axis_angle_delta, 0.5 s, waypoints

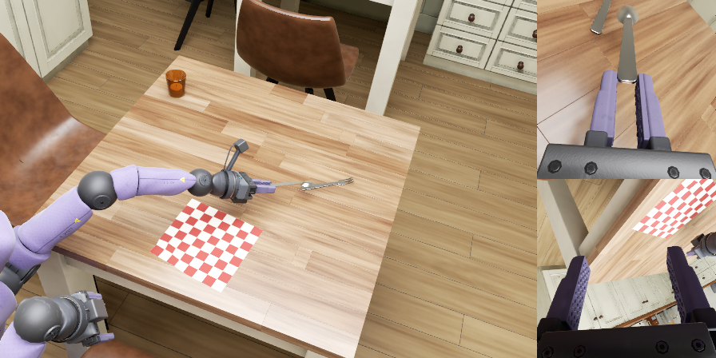R 415 54 180, 8 56 -82, -68 63 37, 60. L 539 564 69, 73 60 -32, 68 -68 27, 14. Camera 792 -330 1056, -19 67 -72, 93 35 8

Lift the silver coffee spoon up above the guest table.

right position: 0.9 -0.6 2.2; rotation: 0.33 0.53 -0.78 22.3; gripper: 5.6
left position: -4.7 -11.2 5.3; rotation: -0.33 -0.12 -0.94 23.8; gripper: 0.0
